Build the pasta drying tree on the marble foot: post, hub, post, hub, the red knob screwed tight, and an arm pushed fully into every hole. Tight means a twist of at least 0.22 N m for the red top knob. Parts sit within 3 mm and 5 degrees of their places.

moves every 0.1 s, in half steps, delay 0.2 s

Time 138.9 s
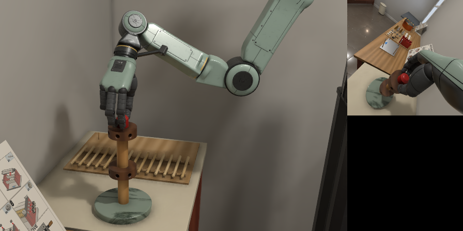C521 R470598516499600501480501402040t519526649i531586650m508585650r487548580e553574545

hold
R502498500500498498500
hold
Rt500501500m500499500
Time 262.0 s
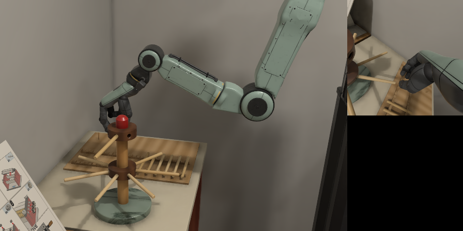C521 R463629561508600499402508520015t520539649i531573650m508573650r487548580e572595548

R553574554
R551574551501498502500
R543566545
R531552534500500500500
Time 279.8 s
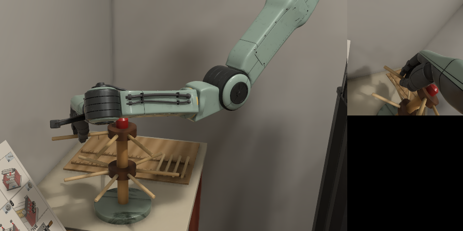C521 R445606505484590541470456585005t520544648i531567650m509568650r487552567e539572506

R519502507
R512502503
hold
R502500500
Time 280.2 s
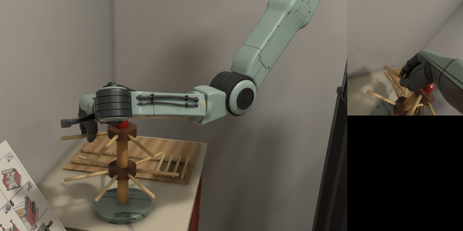C521 R449606507484590541469456585005t520544648i531567650m509568650r487552567e542575508

hold
hold
Rt501510497i499495498m499495498
Rt499500500i500499500m500499500
Rt500499500i500501500m500501500
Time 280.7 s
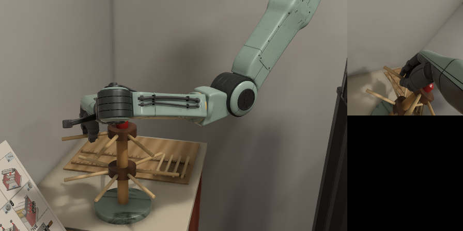C521 R449606507484590541469456584005t520544649i531567650m509568650r487552567e542575508

hold
Rt500500499i500501500m500501500
Rt500499500i500502500m500501500
Rt500495500i500505500m500505500r500500501
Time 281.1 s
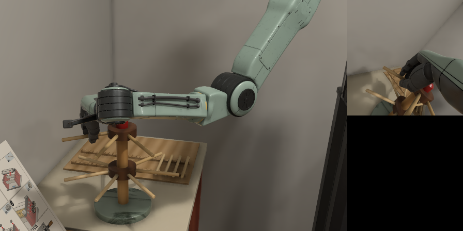C521 R450606507485590541469456584009t520542649i531569650m509570650r487552567e542575508

Rt500495500i500505500m500505499r500498505
Rt500497500i499504500r500499506
Rr500499506
Rr500499506
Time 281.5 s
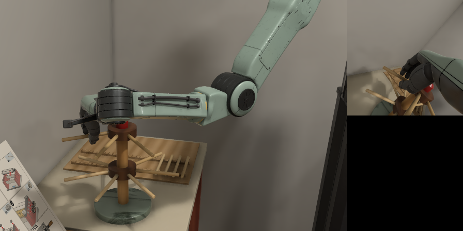C521 R450606507484590541469456584018t519537649i531574650m509575650r487550572e542575508

Rr500498505
Rm499500500r500499504
Rr500499502
hold
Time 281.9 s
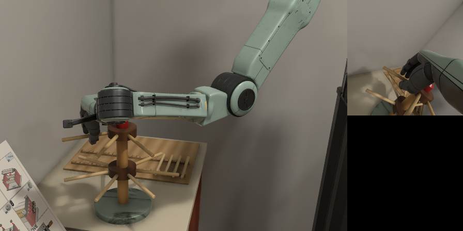C521 R450606507484590541469456584019t520537649i530575650m508575650r487549579e542575508

R501488496t500501500i500499500r500500501
R504468491498498500500t500505499i500497499m500498499r500500499
R505454505497492497500t500501500i500498500m500499500r500500501
R502454542496486493500t500501500i500499500r500500501
R501460572496482493500t500505499i500498500m500498500r500500499
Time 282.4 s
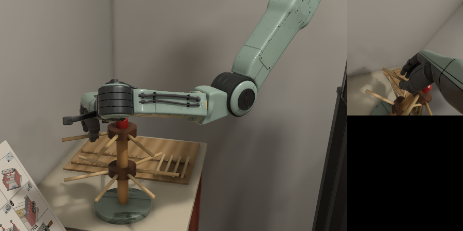C521 R450603506484590540469457585017t520539648i530574650m508575649r487548579e542575507

R508480588494478492500t500499500i501500500m500501500r500500499
R518500597492474490500t500498500i500501500m500500501r499500500
R529522595492472490500t500497501r500500501
R538538591494472490500m500499500
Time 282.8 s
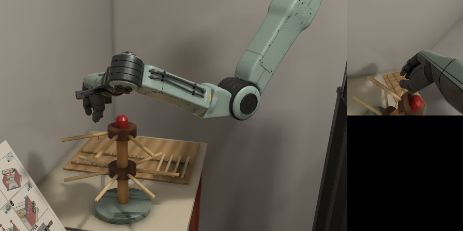C521 R451595522485593533453464580013t520541648i531572650m508574649r487548579e550584521

R545552587492470490500
R548562582490468489500
R550568574491468487500
R552570568491468487500
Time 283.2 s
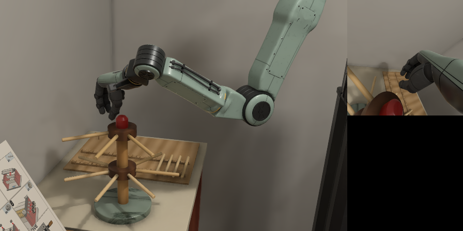C521 R460604541486596523433474569015t519539649i530573650m508573650r487548580e568594536

R551572564488470489500
R551574560488472489500
R554576558491472487500
R554578556491472487500
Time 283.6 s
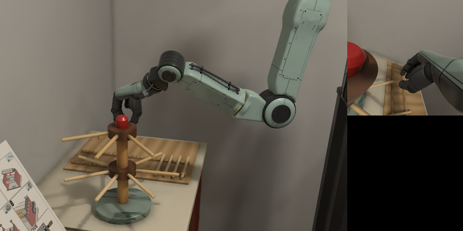C521 R470618554491599514417485554015t520539649i530573650m508573650r487548580e582597543

R553580554490474489500
R553580552492476490500
R554580550492478490500
R550578547492480490500
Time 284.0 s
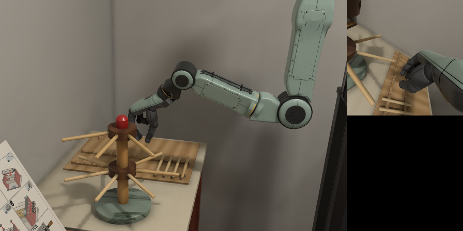C521 R483638567499600504406498534015t520539649i530573650m508573650r487548580e598598544

R540566538496482493500
R526550527497488495500
R513528513499494496500
R505508503500498498500
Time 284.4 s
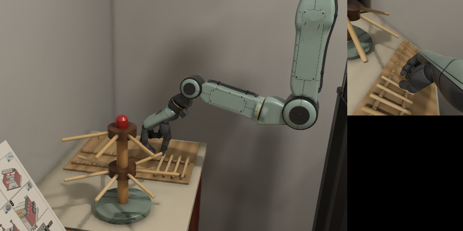C521 R494653576505600499402506519015t520539649i530573650m508573650r487548580e600597542

hold
hold
R500516500
R500532502
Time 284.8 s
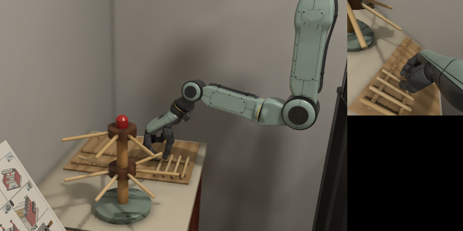C521 R495655577507600499402507518015t520539649i530573650m508573650r487548580e600597542

R500534502
R500528500
R500516498
hold
